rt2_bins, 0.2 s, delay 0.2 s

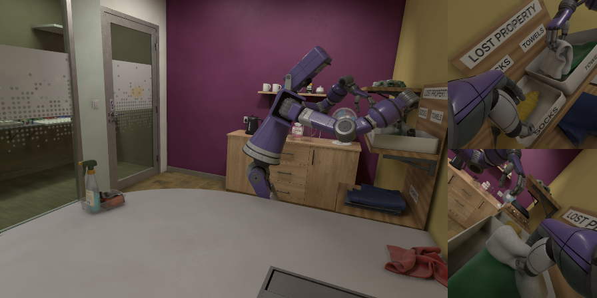R 586 -181 458, 21 35 -91, 18 90 39, 5, tips 16 42 122, 15 64 126, 3 61 126, -13 57 123. L 499 118 513, 15 -10 -98, -82 54 -18, 47, tips 15 -16 124, 21 -78 125, 4 -78 125, -12 -78 121. Base. Camera -28 -1705 617, -18 96 -22, 98 19 4

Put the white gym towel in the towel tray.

0 127 121 121 122 129 128 255 128 128 128 128 128 128 128 128 128 128 128 128 128 128 128 128 128 128 130 128 128 128 128 128 128 128 128 128 128 128 128 128 128 128
